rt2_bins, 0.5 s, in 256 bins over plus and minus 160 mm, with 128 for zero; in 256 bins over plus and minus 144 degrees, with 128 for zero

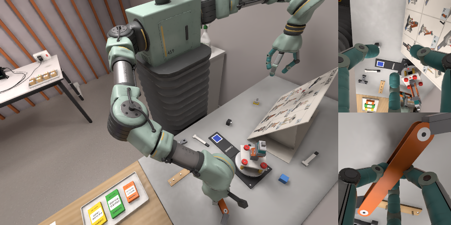R 575 -216 63, -1 6 -100, -26 -96 -5, 2, tips 0 -17 146, 5 3 145, -5 1 144. L 415 288 305, 0 -9 -100, 74 67 -6, 51, tips 0 34 146, 29 -17 147, -29 -17 147. Base. Camera 675 -383 725, -63 30 -72, 56 82 -14

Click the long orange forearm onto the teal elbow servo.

0 76 190 158 140 144 92 229 128 128 128 128 128 128 128 128 128 159 36 112 118 123 112 161 128 128 128 128 128 128 128 128 128 128 128 128
